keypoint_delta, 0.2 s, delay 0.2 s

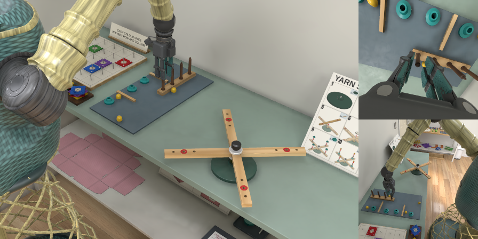R -41 1002 1654, -1 100 0, 66 1 76, 28. Base. Camera 1109, 1 60 80, 100 -2 0

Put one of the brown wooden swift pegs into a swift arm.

R499538499501501501501501501 B500500500
